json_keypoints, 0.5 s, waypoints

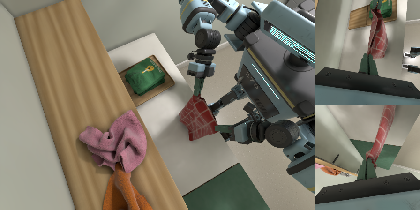R 394 -84 381, 39 63 -67, -86 0 -51, 2. L 390 81 380, 43 -47 -77, -87 0 -49, 2. Base. Camera 670 116 1044, -15 -31 -94, -91 42 0
{"right": {"points": [346.4, -159.0, 462.2, 403.0, -83.7, 387.0, 384.1, -83.7, 375.9]}, "left": {"points": [337.9, 137.5, 471.7, 380.2, 80.7, 374.2, 399.5, 80.7, 385.1]}, "base": [0.0, 0.0, 0.000]}

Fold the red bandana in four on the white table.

{"right": {"points": [381.1, -158.7, 437.7, 436.2, -83.5, 361.4, 418.8, -83.5, 351.5]}, "left": {"points": [371.3, 137.8, 447.4, 414.6, 81.0, 350.4, 432.0, 81.1, 360.2]}, "base": [0.0, 0.1, 0.000]}
